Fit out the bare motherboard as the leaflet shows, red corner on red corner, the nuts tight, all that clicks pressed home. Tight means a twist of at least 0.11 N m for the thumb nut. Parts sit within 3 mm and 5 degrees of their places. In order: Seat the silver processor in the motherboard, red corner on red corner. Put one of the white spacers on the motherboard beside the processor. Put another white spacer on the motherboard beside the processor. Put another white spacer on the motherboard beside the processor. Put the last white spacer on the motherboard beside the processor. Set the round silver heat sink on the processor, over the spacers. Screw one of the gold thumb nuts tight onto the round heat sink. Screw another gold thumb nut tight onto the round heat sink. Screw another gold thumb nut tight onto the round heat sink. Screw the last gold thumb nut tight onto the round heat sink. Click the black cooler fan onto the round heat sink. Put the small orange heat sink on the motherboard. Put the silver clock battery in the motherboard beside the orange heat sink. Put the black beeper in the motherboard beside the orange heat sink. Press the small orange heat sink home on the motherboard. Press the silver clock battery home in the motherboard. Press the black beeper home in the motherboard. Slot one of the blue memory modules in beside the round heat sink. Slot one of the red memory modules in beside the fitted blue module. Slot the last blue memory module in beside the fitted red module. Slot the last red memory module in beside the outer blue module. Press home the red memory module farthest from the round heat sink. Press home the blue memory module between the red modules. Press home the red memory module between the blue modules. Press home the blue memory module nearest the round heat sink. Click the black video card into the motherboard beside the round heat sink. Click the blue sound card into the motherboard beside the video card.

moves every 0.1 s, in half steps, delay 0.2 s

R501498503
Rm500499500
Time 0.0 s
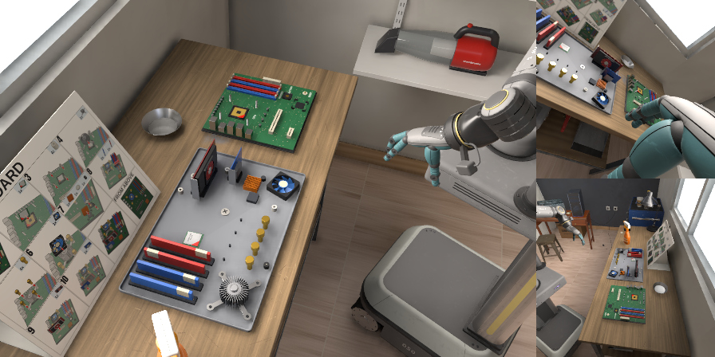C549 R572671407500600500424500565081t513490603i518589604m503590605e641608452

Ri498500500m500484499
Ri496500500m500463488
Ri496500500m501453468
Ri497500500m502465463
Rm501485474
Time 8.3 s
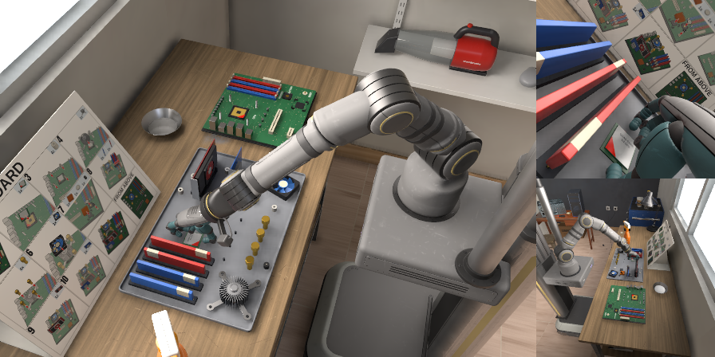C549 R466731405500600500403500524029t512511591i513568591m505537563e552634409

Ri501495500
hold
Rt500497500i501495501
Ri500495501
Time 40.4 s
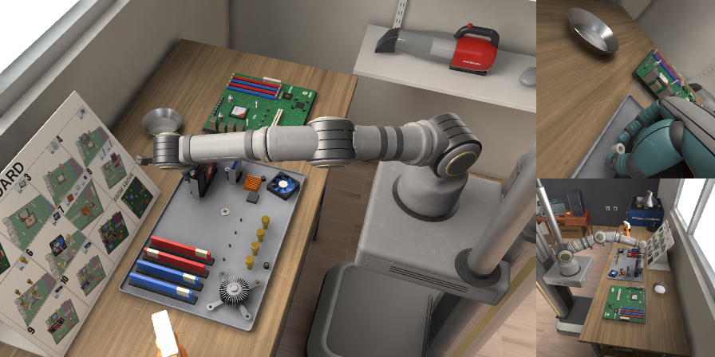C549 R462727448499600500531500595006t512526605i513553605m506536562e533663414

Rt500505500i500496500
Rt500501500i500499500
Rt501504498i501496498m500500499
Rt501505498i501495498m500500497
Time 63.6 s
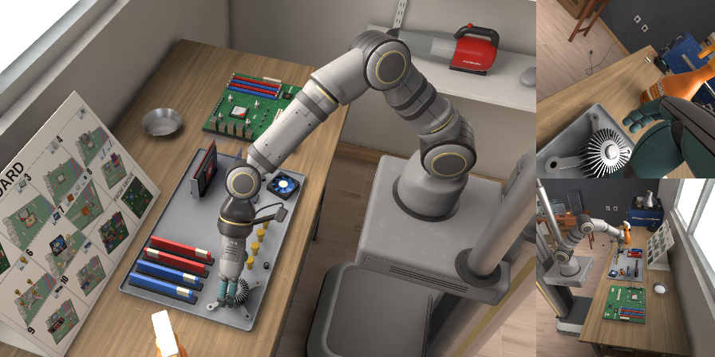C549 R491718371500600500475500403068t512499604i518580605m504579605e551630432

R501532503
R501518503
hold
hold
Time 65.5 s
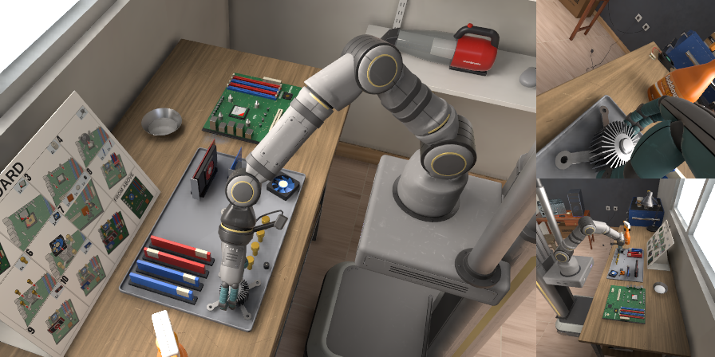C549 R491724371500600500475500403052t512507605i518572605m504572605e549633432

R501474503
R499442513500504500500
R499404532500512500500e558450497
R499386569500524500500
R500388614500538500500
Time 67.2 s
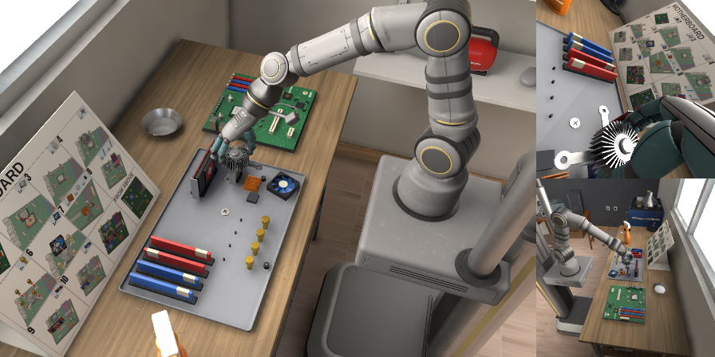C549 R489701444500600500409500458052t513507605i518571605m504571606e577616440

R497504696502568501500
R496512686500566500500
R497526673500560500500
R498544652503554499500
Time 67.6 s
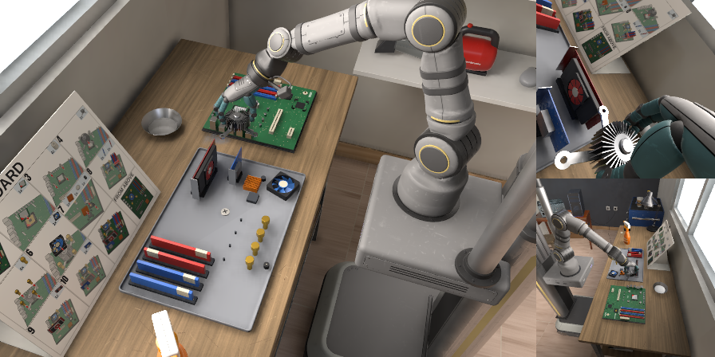C549 R488701474500600500400500493052t513507605i518571605m504571606e575618445

R497558619503542499500
R497566580503528499500
R498558546502516501500
R499538521
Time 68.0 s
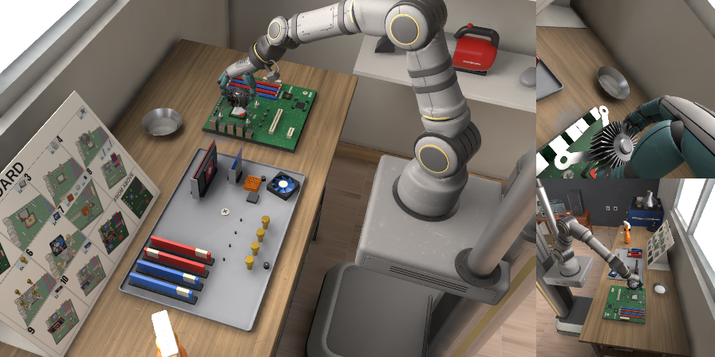C549 R488707498500600500403500523052t513507605i518571605m504571606e569623453

hold
hold
hold
hold
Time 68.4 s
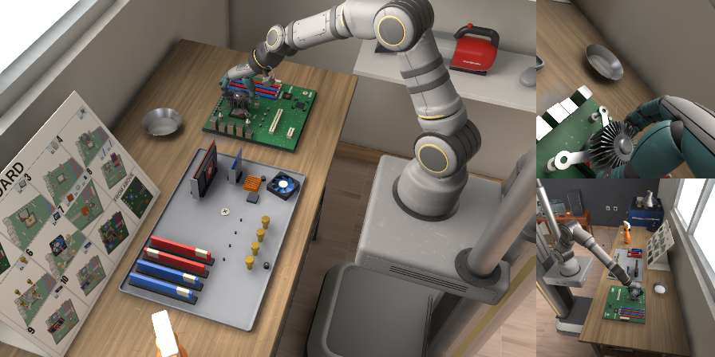C549 R488714504500600500405500530052t513507605i518571605m504571606e566627457

R501502498
R501506498500502500500
R501510498
R500512500
R500516500
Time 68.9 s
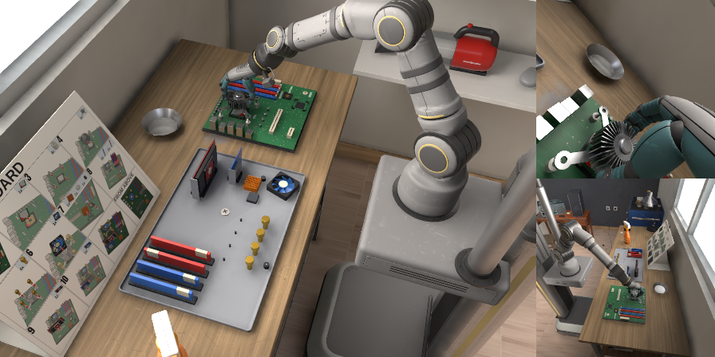C549 R488715504500600500405500530052t513507605i518571605m504571606e566627457

R500520500
R500520500
R500516500
hold
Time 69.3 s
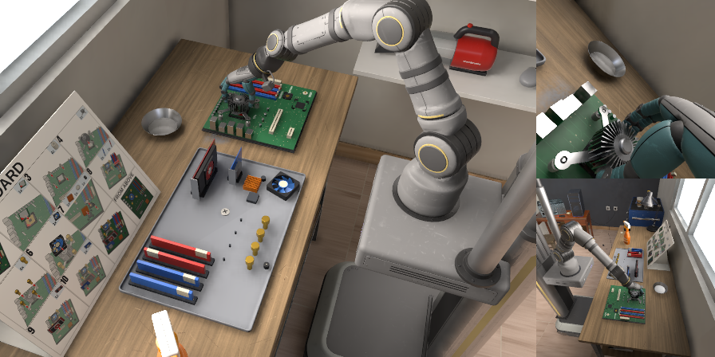C549 R488717504500600500405500531052t513507605i518571605m504571606e565628458

hold
hold
hold
hold
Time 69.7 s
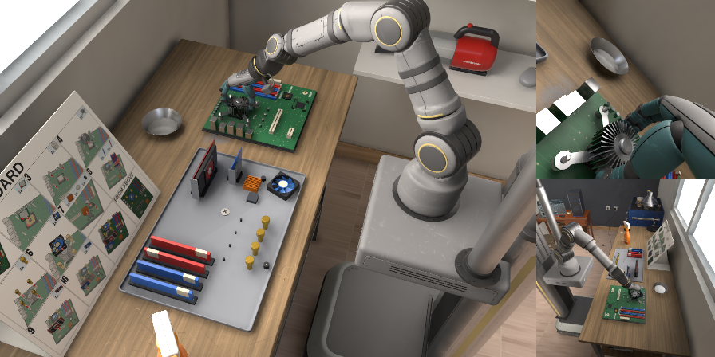C549 R488719504500600501405499531052t513507605i518571605m504571606e565628459

R500502500t501506500i499496500m500498500
Rt500499500i500499500m500499500
Ri500501500m500501500
Rt500499500i500502500m500502500
Rt500499500i500503500m500503500
Rt500497500i500503500m500503500
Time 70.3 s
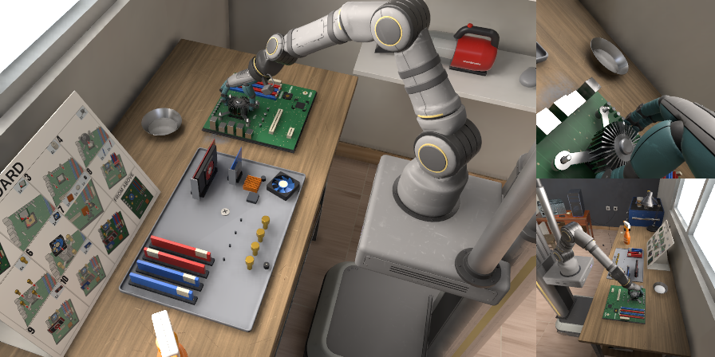C549 R488719503500600501405499531055t513505604i518572605m504572606e565628459

Rt500496500i500504500m500504500
Rt500497500
hold
hold
hold
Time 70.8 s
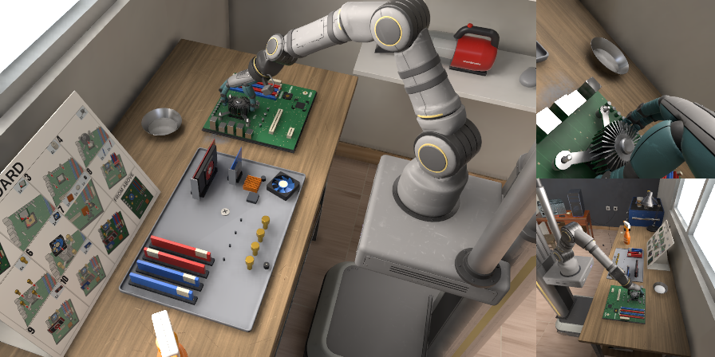C549 R488719503500600500405500531064t513501604i518577606m504577606e565628459

hold
R500492500
R500478500
R500466500
R500460500
R500466500
hold
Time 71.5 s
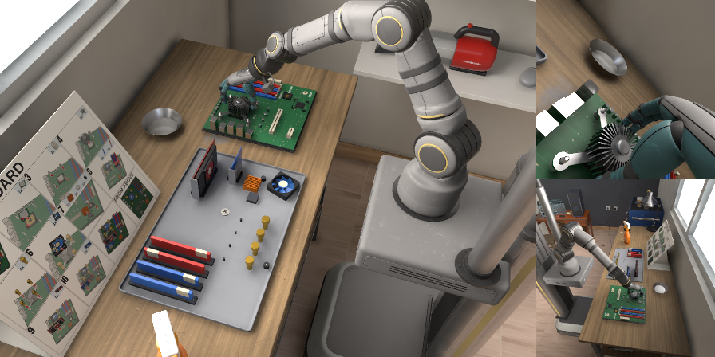C549 R488717503500600500405499531064t513501604i518577606m504577606e565628458

R499488502
hold
hold
hold
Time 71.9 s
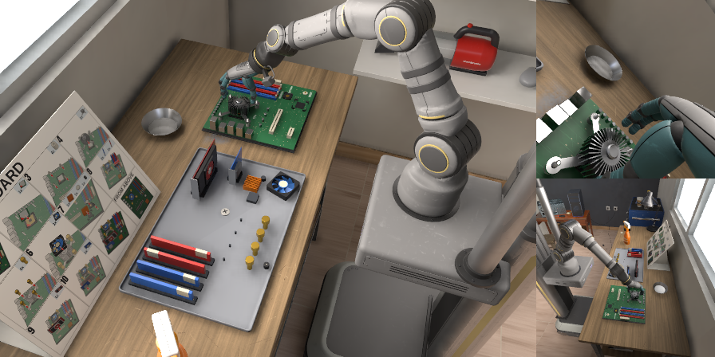C549 R488713503500600501405499531064t513501604i518577606m504577606e566626456

R504486486500488500500t500503500i500498500m500498500
R507476469500474500500t500509500i500492500m500492500
R512470440500450500500t500512500i500489500m500488500
R517474412500428500500t500512500i500489500m500488500
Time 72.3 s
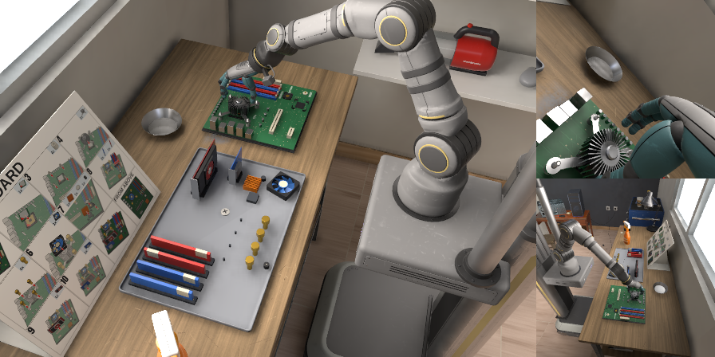C549 R488712503500600500404500528061t513502604i518576606m504576606e566626456

R521482391500408500500t500511500i500488500m500488500
R524488377500396500500t500501500i500498500m500499500
R526494371500390500500t500506499i500496499m500498499e513494498
R527498369500388500500t500502500i500497500m500497500
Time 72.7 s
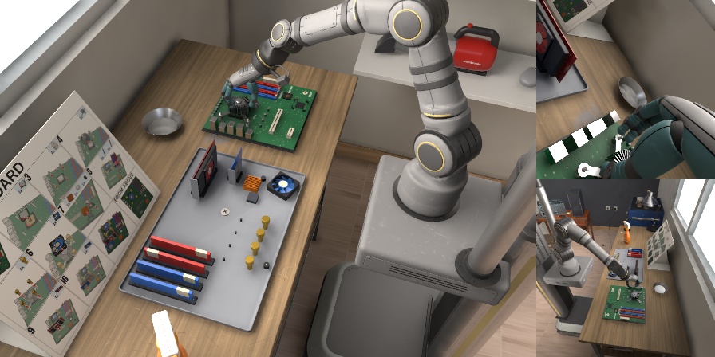C549 R490708490500600501400500493033t513516605i518562606m504561606e572623456

R526500366498388499500t500504500m500496500
R528502368498386499500t500502500i500498500m500498500
R528502368498386499500t500501500
R528502368498386499500
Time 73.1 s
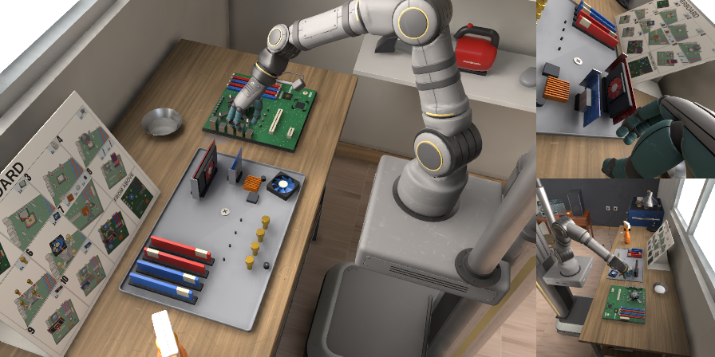C549 R494708470499600501420500440027t513519604i518559606m504559606e573623455

R526500366498386499500
R528502368498388499500
R528500368498388499500
R528502368499388497500
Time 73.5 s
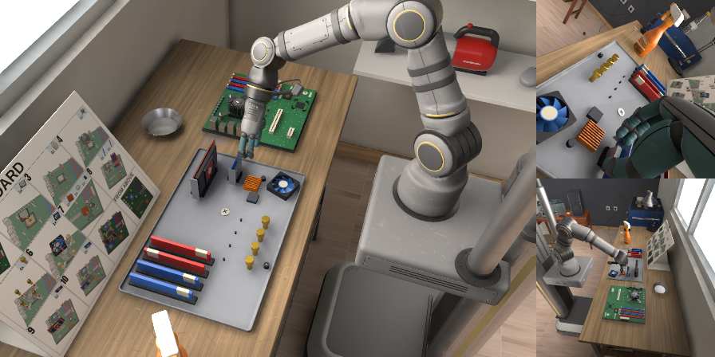C549 R498708450499600501468500405026t513520604i518558605m504559605e570624455

R527506369499390497500
R526512374499394497500
R523520388500404500500
R520530405500418500500
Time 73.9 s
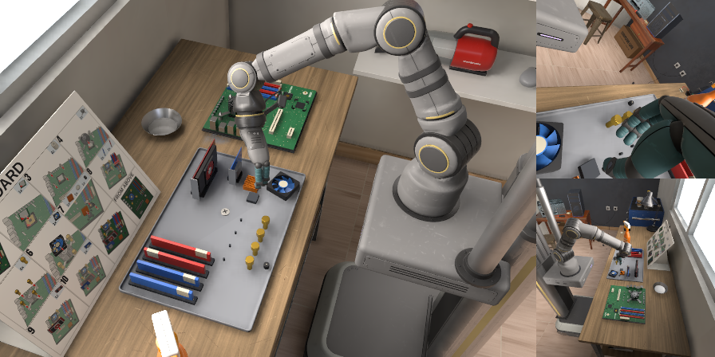C549 R502709430500600500525500403026t513520604i518558605m504559605e563626453

R516538430500440500500
R510542455500460500500
R505532475
hold
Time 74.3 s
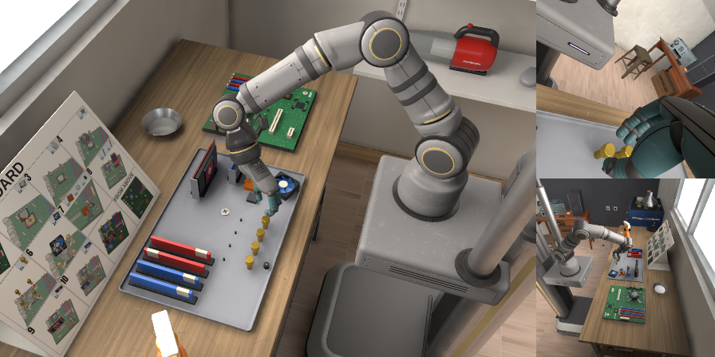C549 R505714416500600500563500422026t513520604i518558605m504559605e555631449

hold
hold
hold
R502516501498500499500
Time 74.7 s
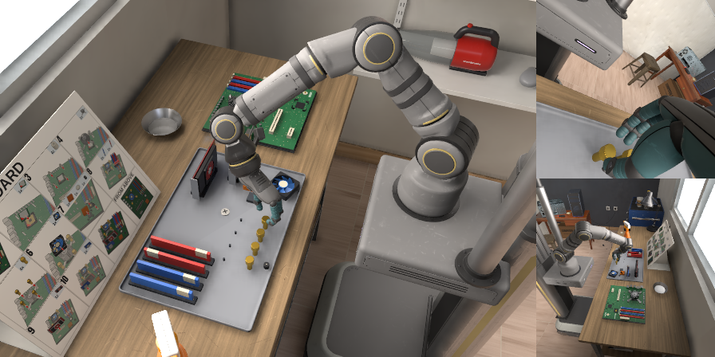C549 R506717414500600500567500426026t513520604i518558605m504559605e552633448

R502530501
R503536502
R502528501
R501516503
hold
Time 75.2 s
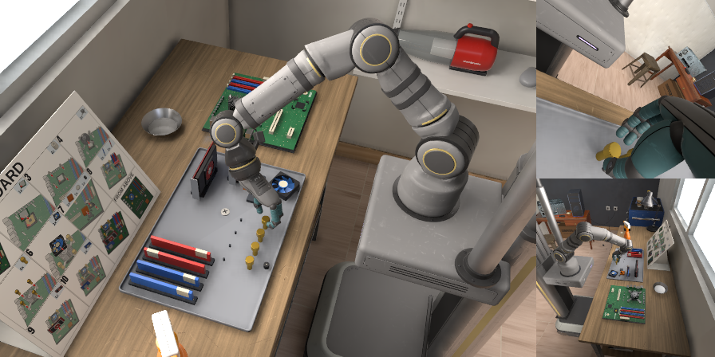C549 R506720413500600500568500426026t513520604i518558605m504559605e551634449

hold
hold
hold
Rt500505500i500496500m500495500
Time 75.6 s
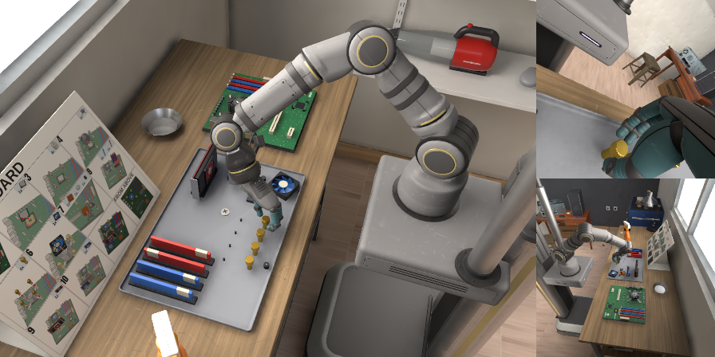C549 R506722414500600500568500426026t513520604i518558605m504559605e550635449

hold
Ri500495500m500495500
Rt500504500i500495500m500495500
Rt500504500i500495500m500495500
Rt500504500i500495500m500495500
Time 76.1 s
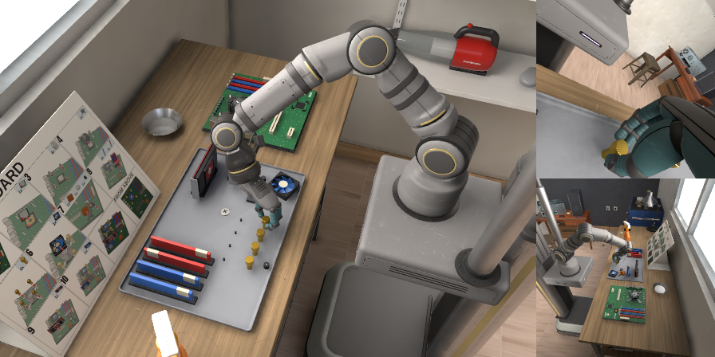C549 R506722414500600500568500426017t513524604i518553605m504554605e550635449

Rt500502499i500499499m500499499
Rt500506498i500497499m500498499
Rt501510497i499495498m500497498
Rt501511497i499494498
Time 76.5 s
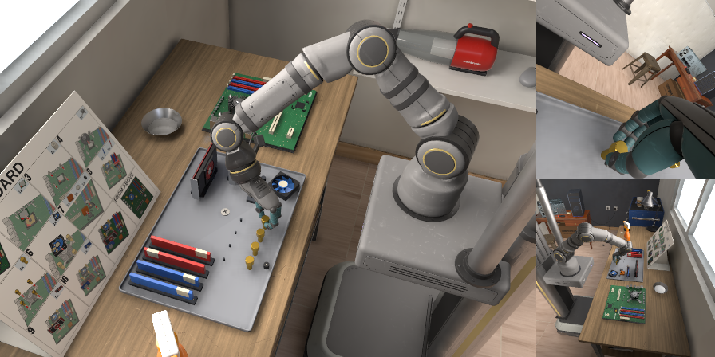C549 R506722414500600500568500426013t513525605i518551605m504551606e550635449

Ri499493498m500495498
hold
R500492500t500506498i500496499m500497499
R500478500t500507498
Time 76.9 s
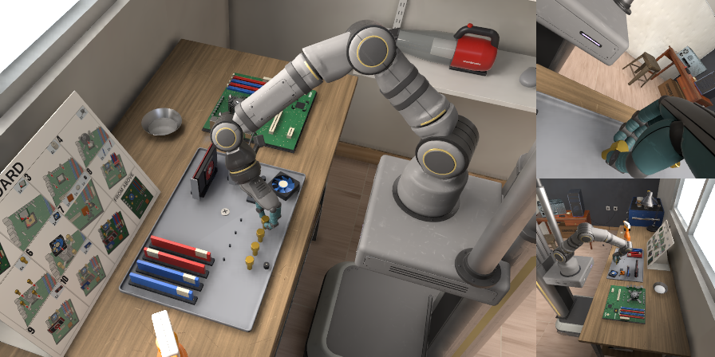C549 R506722414500600500568500426011t513527604i517550605m503551605e550635449

R503464511500506500500
R509454528500520500500
R516452559500542500500
R524456589500568500500
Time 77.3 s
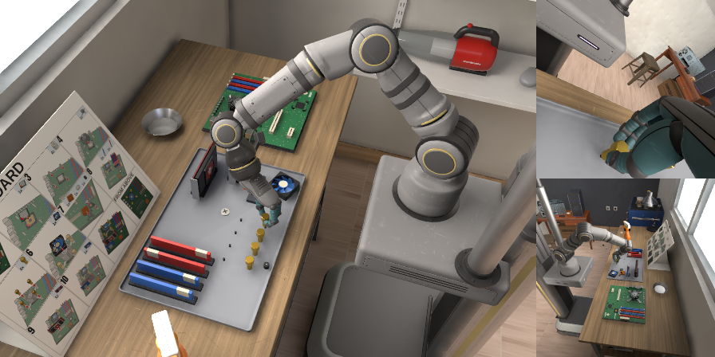C549 R506719414500600500567500425011t513527604i518550605m503551605e551634449

R527464619500588500500
R525472638500602500500t500508498i500495499m501496499
R511480653500610500500t500509497i500494498m501496498
R489482663500612500500t500510497
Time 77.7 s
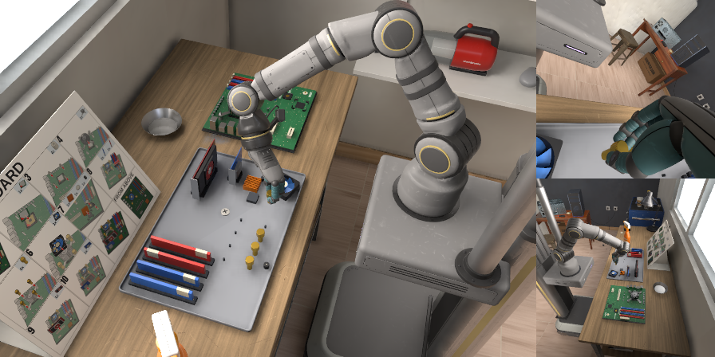C549 R509713427500600500538500408011t513527604i518550605m503551605e561627451

R464484670500610500500
R440484671500604500500
R421486667500598500500
R406488663500592500500
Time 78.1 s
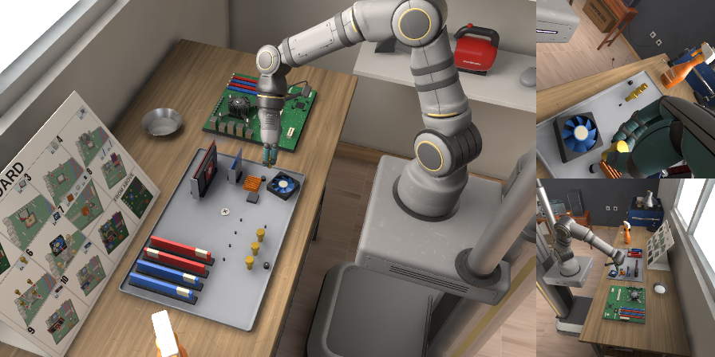C549 R507710451500600500481500402011t513527604i518549605m504551605e572623455

R396490655500586500500
R394492646500580500500
R399498635502572501500
R405504620502564501500
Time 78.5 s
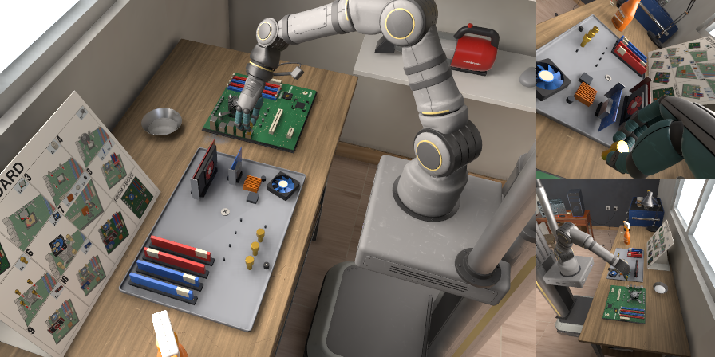C549 R494708475500600499438500422011t513527604i518549605m504551605e569628462

R420514599502552501500
R440522574502540501500
R461524546502526501500
hold
